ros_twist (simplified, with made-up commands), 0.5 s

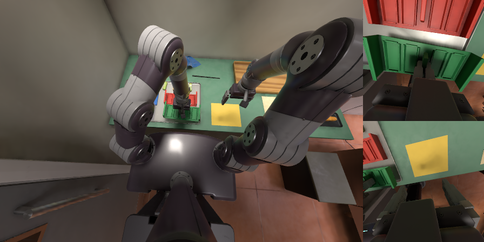R 338 -240 218, 0 0 -100, 0 -100 0, 94. L 332 29 77, 1 0 -100, -3 -100 0, 10. Base. Camera -2 3 774, 36 3 -93, 8 -100 0

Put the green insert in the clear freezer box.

right_twist: {linear: {x: 0.000, y: 0.001, z: 0.000}, angular: {x: 0.00, y: 0.00, z: 0.00}}
right_gripper: {position: 0.094}
left_twist: {linear: {x: 0.001, y: 0.162, z: 0.127}, angular: {x: -0.05, y: -0.06, z: 0.03}}
left_gripper: {position: 0.007}
cmd_vel: {linear: {x: 0.000, y: 0.000}, angular: {z: 0.000}}
